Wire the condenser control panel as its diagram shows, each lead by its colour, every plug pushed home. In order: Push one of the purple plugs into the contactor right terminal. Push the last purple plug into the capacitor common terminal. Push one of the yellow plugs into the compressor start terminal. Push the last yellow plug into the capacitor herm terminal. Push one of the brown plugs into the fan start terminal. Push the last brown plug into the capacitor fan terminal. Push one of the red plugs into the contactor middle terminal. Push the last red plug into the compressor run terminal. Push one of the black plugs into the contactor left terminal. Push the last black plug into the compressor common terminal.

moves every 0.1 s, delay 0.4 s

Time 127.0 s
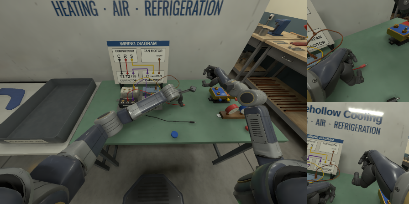C548 R569582368449562559515438577017t517525606i517570608m506543574r490540566l478539559e604610254 L548625363544590498493501400017t517475606i517430608m506456574r491460566l479462559e452596305

R506499495500502501500 L502505501
hold
L499499499
hold
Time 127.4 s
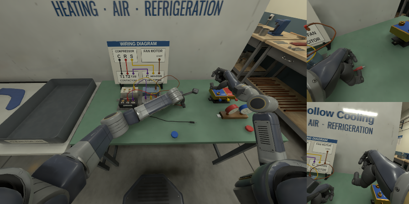C548 R578582364451560563521438576017t517525606i517570608m506543574r490540566l478539559e602613248 L552632367545589500499500400017t517475606i517430608m506456574r491460566l479462559e458596304

hold
hold
R499498498
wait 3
L499508499500501500500t501495500i501505500
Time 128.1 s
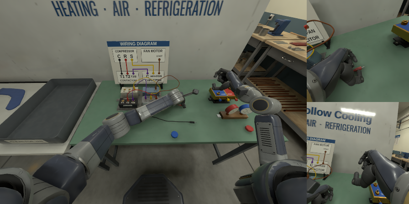C548 R579582363452560564523438575017t517525606i517570608m506543574r490540566l478539559e602613247 L553634368545589501501500400017t517475606i517430608m506456574r491460566l479462559e460596304

L499517499e500502499
L499517499500501500500i500505500
L499512499i500505500
L499508499i500505500
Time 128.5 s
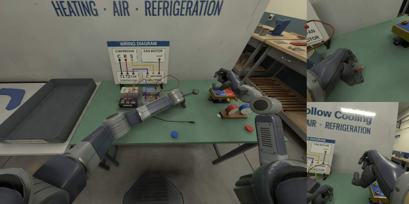C548 R579582363452560564523438575017t517525606i517570608m506543574r490540566l478539559e602613247 L553634368545589501501500400017t517475606i517430608m506456574r491460566l479462559e460596304

L499503499t500498500i501505500
R499499499 Lt500497500i501505500
L499502499499500500500t499496500i500505500
L499501499t499496500i500505500
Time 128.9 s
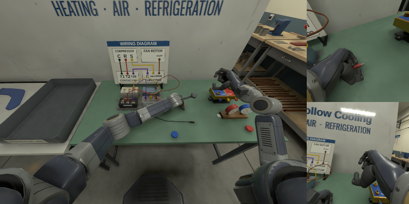C548 R579582363452560564523438575017t517525606i517570608m506543574r490540566l478539559e602613247 L553641368545589500499500400008t518470606i518437608m506456574r491460566l479462559e460598303

Lt500501500i500501500
L499502499500500500500t500498498i501503498m500500499r499500499l500499500
Lt500495497i501505496m500500497r500500497l500499498
L499501498t500492496i501507496r500500497l501500497
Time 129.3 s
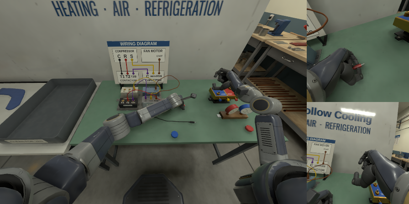C548 R580582363452560564523438575017t517525606i517570608m506543574r490540566l478539559e602613247 L553641368546589499499500400003t518467606i518443608m506456574r491460566l479462559e460598303

L498497499t500493497i501507497m500500497r500500497l501500497
L498491499501501500500m500500497r500500497l501499498
L498478499502502501500t501496499i501505498m500500497r500500497l500500498
L496468497503504502500t500498499i500503499m500500497r500500497l500500498
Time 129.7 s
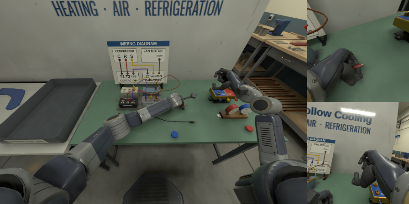C548 R580582363452560564523438575017t517525606i517570608m506543574r490540566l478539559e602613247 L554642368546589499499500400001t518466605i519444607m506456572r490460564l479461558e460598303

L486467492503513504500m500500497l500500498
L475472486503522506500i501504498m500500497r500499498
L466475482506527506500t500497498l500499499e458497504
L462477478509529506500t500496498i501506497m500499498l500499499e452498500
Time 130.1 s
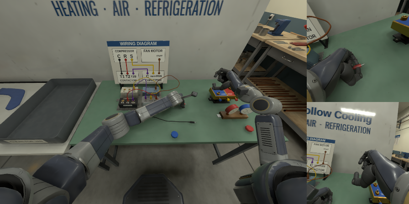C548 R579582363452560564523438575017t517525606i517570608m506543574r490540566l478539559e602613247 L553635367544590500497502400001t518466606i519444608m506456568r490460560l479461555e459597304

L460479476512529505500m500499498r499499499l500499499
L459480475514529504500t501494497i502508496r499499498l500499499
L459480476517527503500t501493497l500499499
L459480479519525502500i501508496r500499499
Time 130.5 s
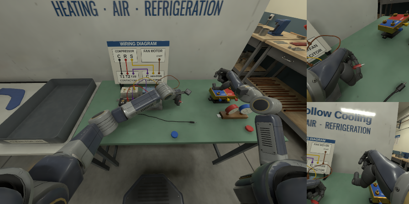C548 R579582363452560564523438575017t517525606i517570608m506543574r490540566l478539559e602613247 L541624361535593495464508407001t518466606i519443608m506456565r490459558l479460553e446595306

L457482486520522502500r500498499e457502479
L456485493521518502500t501492496m500500499e460500477
L454486501522515503500
L453487507522512504500
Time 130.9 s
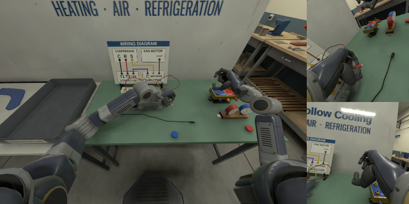C548 R580582363452560564523438575017t517525606i517570608m506543574r490540566l478539559e602613247 L525616353529596502433522430001t518466606i520444608m506455563r490458557l478459552e425597301

L452488510522510506500
L452488510521509507500t500494497
L452488511520508507500t500496498i501505497e480499478
L453489512520508508500t500497499i501504498m500500501e483498480
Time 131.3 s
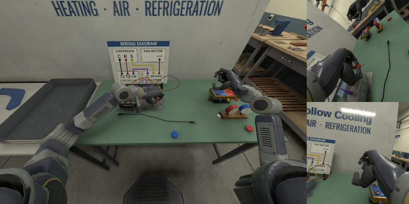C548 R580582363452560564523438575017t517525606i517570608m506543574r490540566l478539559e602613247 L503608351529591529414538465001t518466606i519444608m506455562r490457556l478458551e407599291

L456492516519508510500m500500502r500501501l500500501e488498486
L459495521518508510500e494498493
L464501529517508510500r500501501l501501501e500498502
L470506537516508510500e505497510
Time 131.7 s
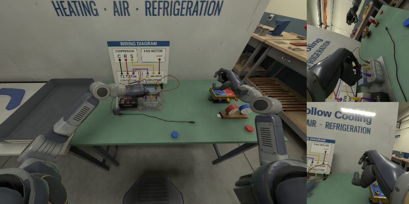C548 R580582363452560564523438575017t517525606i517570608m506543574r490540566l478539559e603613247 L482602358526581553408537489001t517466606i519444608m506455562r490457556l478458551e397599279

L474509541515508510500e509496517
L477512542514508509500e512496520
L483515540514508508500e514496521
L488518535514508507500t500496498
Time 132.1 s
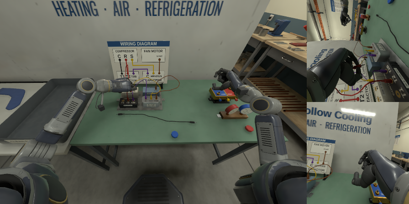C548 R580582363452560564523438575017t517525606i517570608m506543574r490540566l478539559e603613247 L465601370522567570403523509001t517466607i519444608m506455564r490458557l478459552e393599276

L495522527514509504500m500501501
L501524519513510502500
L503518511509506502500t501496498
L502509505
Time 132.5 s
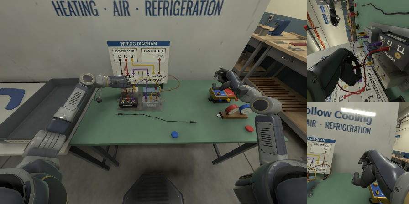C548 R580582363452560564523438575017t517525606i517570608m506543574r490540566l478539559e603613247 L456606389524554581403507524001t517466607i519444608m506455564r490458557l479459552e398597284

L500503501r500500501
hold
hold
hold
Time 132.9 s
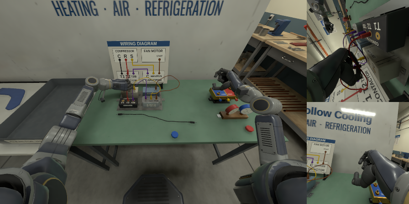C548 R580582363452560564523438575017t517525606i517570608m506543574r490540566l478539559e603613247 L457614396532543585407500536001t517466606i519444608m506456565r490458557l479459552e406599289

L500502499500499499500
L500504499500499498500
L500504498
L500504498500500499500
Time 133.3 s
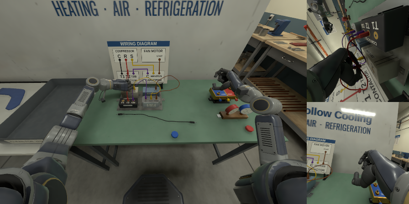C548 R580582363452560564523438575017t517525606i517570608m506543574r490540566l478539559e603613247 L457615397532542585406499535001t517466606i519444608m506456565r490458558l479459552e407599290

L500505499
L500505499
L500505498
L500505498
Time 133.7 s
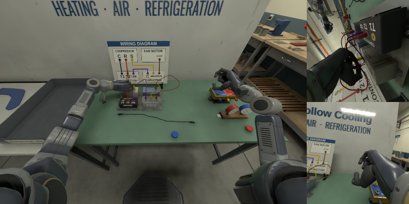C548 R580582363452560564523438575017t517525606i517570608m506543574r490540566l478539559e603613247 L457617397532542585406501534001t517466606i519444608m506456565r490458558l479459552e407600289

hold
Li501506497r500500499
Lt501495498m500499499r500499499l500499499
Lt501494497i501507496m500499498r500499498
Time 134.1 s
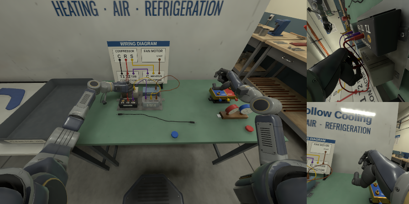C548 R580582363452560564523438575017t517525606i517570608m506543574r490540566l478539559e603613247 L457619397532542585406502535001t517466606i519444608m506456565r490458558l479459552e408601289

Lt502490496i502510495m500499499r500499499
L499502499500500499500t503482489i504518488m500500501r500500501l500500501
L498504499t504473481i505525479
L498506499500499498500t504472479i505527476m500500499r499500500l501500500
L498508499499500498500t505471479i507527476r500500499l500500499
L498511499499500498500t505472479r500500498
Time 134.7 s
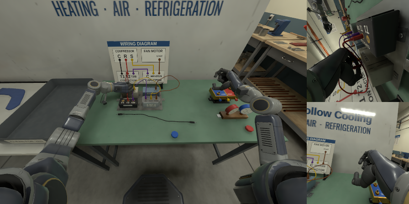C548 R580582363452560564523438575017t517525606i517570608m506543574r490540566l478539559e602613247 L457620397532542585406502534001t517466606i519444608m506455564r490457557l478458551e408602289

L498513499
L498514498
L498514498499500500500
L498515498499500499500
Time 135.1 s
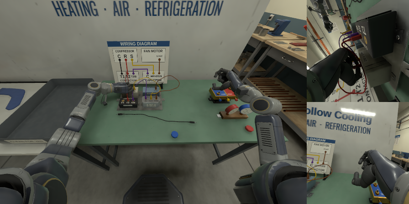C548 R580582363452560564523438575017t517525606i517570608m506543574r490540566l478539559e602613247 L456621397533542585406505534000t516464606i518444608m506455564r490457557l478458552e409602289

L498514498
L500507498500500503500e496499499
L501501498501501506500
L501500498
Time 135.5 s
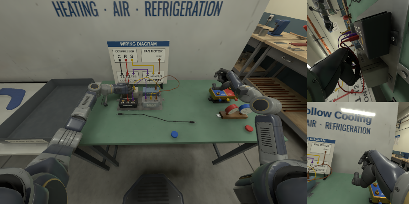C548 R580582363452560564523438575017t517525606i517570608m506543574r490540566l478539559e602613248 L456623398533541585406507534000t515463605i518443609m506455563r490457556l478458551e410603290

hold
hold
hold
L500500499t506474480i507528477m500500499r500499499l500500499
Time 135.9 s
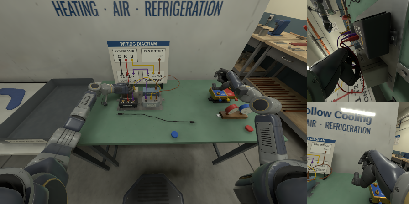C548 R580582363452560564523438575017t517525606i517570608m506543574r490540566l478539559e603613247 L456623398532542585406504534000t515463605i518443609m506455563r490457556l478458551e409602289

Lt505478484i506525481l500499499
Lt505481488i505522485m500499498r500499498l500499499
L500499499t504485492i504519489m500499498l500499499
L500498500t503489494i503514492m500499498r499499498l500499499
L499497500t502494497i502510495r499499499
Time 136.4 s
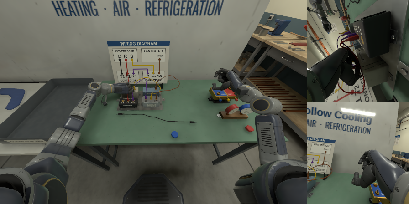C548 R580581363452560564523438575017t517525606i517570608m506543574r490540566l478539559e603613247 L457623397532542585406503534000t515463605i518443609m506455563r490457556l478458551e409602289

L499497500t502495497i502508496m500500501r500500501l501501500
Lt501495498i501507497m500501502l501501501
Lt501496498m500501503r500501502l501501502
Lt501496499i501506498m500501503r500501502l501501502
Lm500501503r500501503l501501503
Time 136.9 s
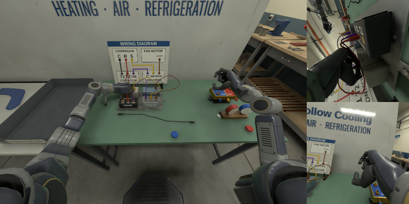C548 R580581363452560564523438575017t517525606i517570608m506543574r490540566l478539559e603613247 L457622397533542585406503535001t517465606i518444609m506454560r490456554l477457549e409602289

Lt501496499i501505498m500501503r500501503
Lm500501503l501501502
Lt500497499m500500503r500501502l500501502
Lr500501502
R497499499 Lm500500502
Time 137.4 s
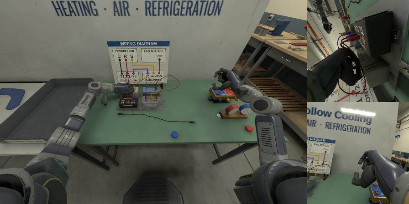C548 R580581363452560564523438575017t517525606i517570608m506543574r490540566l478539559e603613247 L457622397533542585406503535001t517466607i519444609m506455564r490457557l478459552e409602289

R487500498499498499500 L498498498t501500499i500500498m500500502r500500502l501500502
R474502498498496498500 L497497495t500505500i499493499m500500504r500501503
R463504499496495498500e502497511 L495496489t500508500i498489499m500500505r500502503l500500502
R455505500495494498500e502496515 L493495482m500500502r500501503l500500502
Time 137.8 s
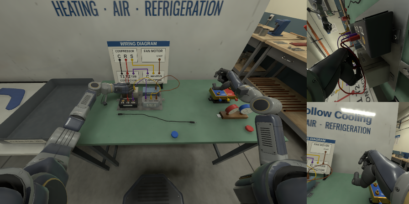C548 R580582363452560564523438575017t517525606i517570608m506543574r490540566l478539559e603613247 L457622397532542585406503535001t517466607i519444609m506456568r490459560l478460555e409602289

R449506499495492498500e499497520 L492489476t500504500m500500502
R444508498494492498500e497497524 L489480473500499499500l500500502
R440509497494492497500e495497529 L481464473500497498500r500499501
R437511496493492497500e492497532 L473451475499495497500l500501501
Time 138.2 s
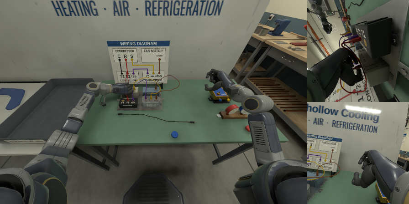C548 R567583362450564558517442579017t517525606i517570608m506543574r490540566l478539559e603613249 L455621394532542585406503534011t517472607i517435608m507456573r490460564l478460557e407603287

R435512494493492498500e488497534 L471453476498492497500r500500501
R435513493493493498500e485497536 L472461477498490498500
R435514491492494498500e480496537 L473468477498489498500
R436514490492494498500e476496537 L474473477497488498500
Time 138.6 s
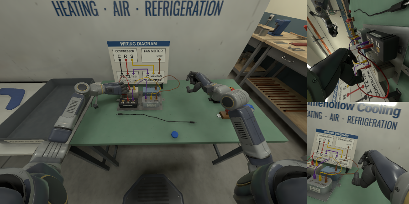C548 R545587362446570547506448585017t517525606i517570608m506543574r490540566l478539559e601612260 L450612384531541586405504532015t517474607i517432608m506456574r490460565l478460559e400605277

R436516489492495498500e472496536 L475479478497487499500
R436518488492496497500e467496534 L476483479497486499500
R437520487492497497500e463496531 L477486479496486499500
R439523486492498497500e461496528 L478489479496486499500
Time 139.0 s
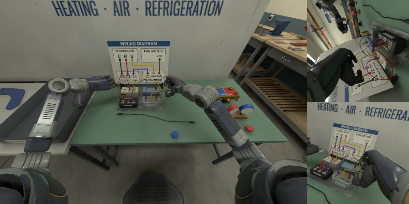C548 R512594358444577530494460591017t517525606i517570608m506543574r490540566l478539559e595610275 L435593373517544588402509515015t517474607i517432608m507456574r490460566l478461559e392603267

R441526485492500497500e459496523 L480490480497486499500
R444529486491501497500e457497518 L481492482497486499500
R448534487491502497500e457498513 L482494483496486499500
R453537490491503497500e459498509 L484495484497487499500
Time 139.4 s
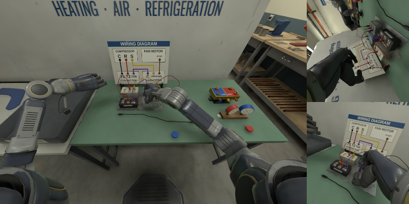C548 R487602353446582518487471595017t517525606i517570608m506543574r490540566l478539559e581608291 L425586365501548588401510496015t517474607i517432608m506456574r490460566l478461559e387602257

R459536494492505497500e461497506 L486496485497488499500
R466534497492506497500e465496503 L488497487497489499500
R475530501494505498500e471497501 L491498489498491499500
R483523503496504499500 L494498492499493499500
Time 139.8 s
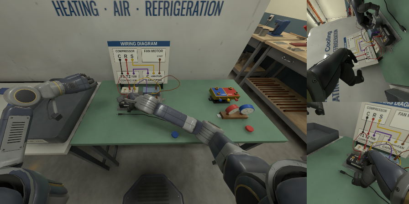C548 R459618347451587506488487598017t517525606i517570608m506543574r490540566l478539559e562607300 L414583356481553583405511471015t517474607i517432608m507456574r490460566l478461559e385600248

R492511502498503499500 L497498495
R499502500499501500500
hold
hold
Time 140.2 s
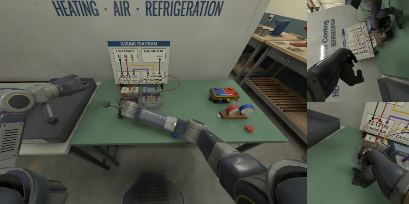C548 R445633347455589499495498600017t517525606i517570608m506543574r490540566l478539559e546605301 L408582351470556577411512457015t517474607i517432608m507456574r490460566l478461559e384600243

hold
hold
R502499499 L502500499
R503499500 L503500499
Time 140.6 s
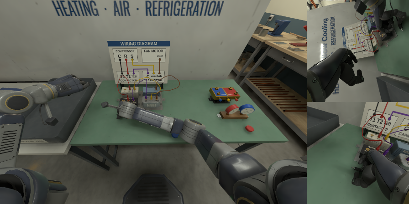C548 R444635347455589499497500600017t517525606i517570608m506543574r490540566l478539559e543605301 L407582350469557576412512455015t517474607i517432608m507456574r490460566l478461559e384600242

hold
R501499499
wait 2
R501504499500499500500
R500512499500497500500
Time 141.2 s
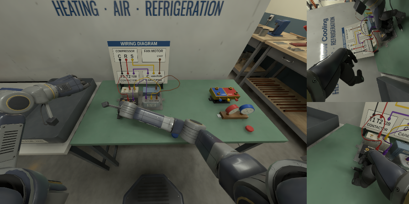C548 R444635347455589499497500600017t517525606i517570608m506543574r490540566l478539559e544605301 L408582350469557576411512455015t517474607i517432608m506456574r490460566l478461559e384600242

R500515499500497500500
R501513499
R501510499
R500505499
R501502498
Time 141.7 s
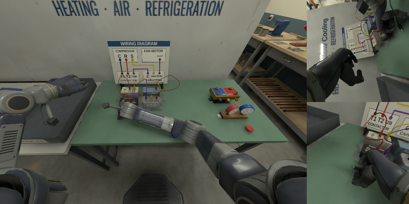C548 R444637347455589498495500600017t517525606i517570608m506543574r490540566l478539559e544606301 L408582350469557576411512455015t517474607i517432608m506456574r490460566l478461559e384600242

hold
R501501499
Ri499500500
Rt499499501
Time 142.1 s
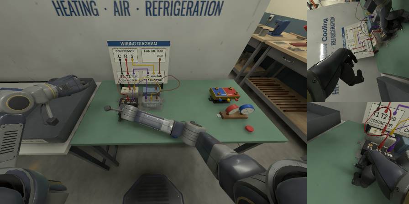C548 R444642347455589497494500600017t517525606i517570608m506543574r490540566l478539559e544607299 L408582350469557576411512455015t517474607i517432608m507456574r490460566l478461559e384600242

Rt500504500i500495500
hold
Rt500504500i500495500
Ri501495500
Rt500502500
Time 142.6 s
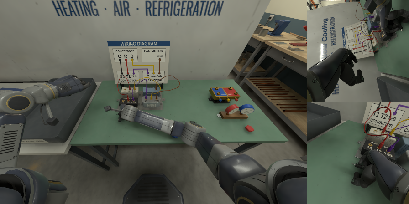C548 R444642347455589497494500600017t517525606i517569607m506543574r490540566l478539559e544608299 L408582350469557576411512455015t517474607i517432608m507456574r490460566l478461559e384600242

Rt500502500i501495500
Rt500503500i500495500
Rt500503500i500495500
Rt499503500i500495500
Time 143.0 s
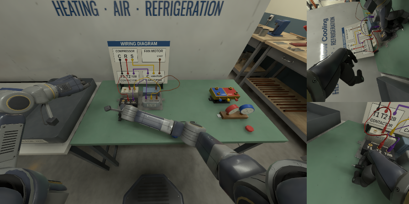C548 R444642347455589497494500600010t518529606i518564608m506543574r490540566l478539559e544608299 L408582350469557576411512455015t517474607i517432608m506456574r490460566l478461559e384600242

Rt500503500i501495500
Rt500500499i500499499
Rt500503498i500497497m500500498r500500498l501500498
Rt501506497i501494496m500500497r500500497
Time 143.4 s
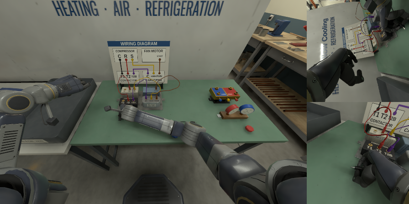C548 R444642347455589497494500600004t518532606i518558608m506543574r490540566l478539559e544608299 L408582350469557576411512455015t517474607i517432608m506456574r490460566l478461559e384600242

Ri501495498m500500497l501500497
Ri501494498m500500497r500500497
Ri501494497m500500497r500500497l500500498
Rt500507497i501492497m500500497r500500497l500500498
